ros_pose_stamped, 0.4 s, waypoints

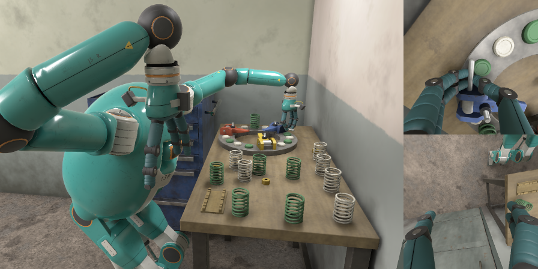R 328 -418 1069, 0 0 -100, 0 100 0, 126, tips 0 -75 146, 12 74 147, -12 74 147. L 524 581 857, 1 -1 -100, -60 -80 0, 4, tips 0 10 144, 12 -11 146, -12 -11 146. Base. Camera 544 -878 1287, -29 90 -31, 95 30 -2
right_pose: {position: {x: 0.3277, y: -0.4183, z: 1.0693}, orientation: {x: 0.001, y: -1.000, z: -0.002, w: 0.001}}
right_gripper: {position: 0.1261}
right_thumb: {thumb_x: 0.0000, thumb_y: -0.0749, thumb_z: 0.1456}
right_index: {index_x: 0.0115, index_y: 0.0736, index_z: 0.1467}
right_middle: {middle_x: -0.0115, middle_y: 0.0736, middle_z: 0.1467}
left_pose: {position: {x: 0.5243, y: 0.5809, z: 0.8565}, orientation: {x: 0.949, y: -0.316, z: 0.008, w: 0.003}}
left_gripper: {position: 0.0040}
left_thumb: {thumb_x: 0.0000, thumb_y: 0.0103, thumb_z: 0.1444}
left_index: {index_x: 0.0115, index_y: -0.0106, index_z: 0.1459}
left_middle: {middle_x: -0.0115, middle_y: -0.0110, middle_z: 0.1458}
base: {forward: 0.0000, left: 0.0000, turn_left: 0.000}

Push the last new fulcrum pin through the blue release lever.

right_pose: {position: {x: 0.3280, y: -0.4185, z: 1.0689}, orientation: {x: 0.000, y: -1.000, z: 0.000, w: -0.001}}
left_pose: {position: {x: 0.5224, y: 0.5803, z: 0.8565}, orientation: {x: 0.947, y: -0.320, z: 0.008, w: 0.003}}
left_gripper: {position: 0.0089}
left_thumb: {thumb_x: 0.0000, thumb_y: 0.0135, thumb_z: 0.1447}
left_index: {index_x: 0.0115, index_y: -0.0137, index_z: 0.1461}
left_middle: {middle_x: -0.0115, middle_y: -0.0143, middle_z: 0.1462}
base: {forward: -0.0007, left: 0.0001, turn_left: 0.000}
